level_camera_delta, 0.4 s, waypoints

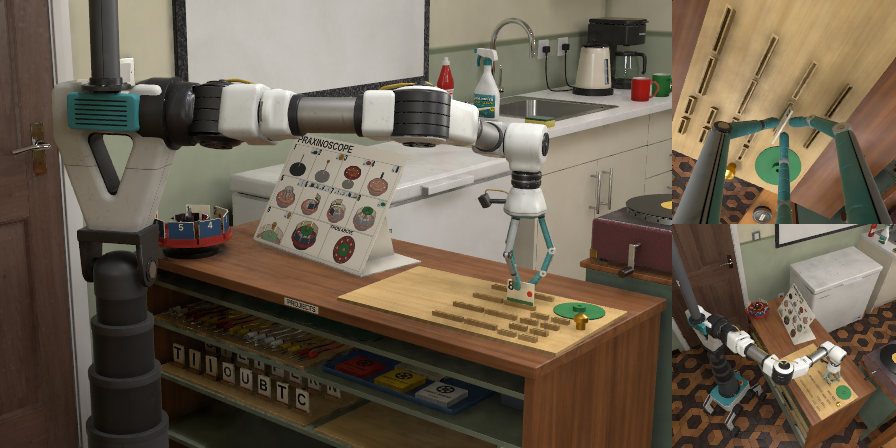R 378 663 2103, 0 100 0, 64 0 76, 18, tips 0 -15 199, 13 8 199, -13 8 199. Base. Camera 1543, 0 25 97, 100 0 0

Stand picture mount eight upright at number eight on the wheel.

R499502500499499500498t500503500i498499500m502498500 B500499500
